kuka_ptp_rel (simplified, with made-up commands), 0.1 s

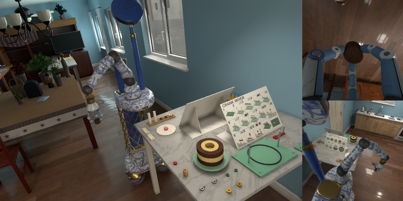R joints 34 32 -32 101 21 53 -61, 303 -398 174, 1 0 -100, 97 -25 1, 40, tips 0 -27 146, 25 14 146, -25 14 145. Torso joints 585. Base. Camera 1738 -500 876, -85 34 -41, 43 89 -16

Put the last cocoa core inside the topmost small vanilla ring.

PTP_REL {A1 0.07, A2 0.09, A3 0.03, A4 -0.11, A5 0.04, A6 0.05, A7 -0.04}
GRIP(25.5)
SET_middle({middle_x -1.3, middle_y -0.5, middle_z 0.8})
SET_base({forward 0.0, left -1.4, turn_left 0.20})
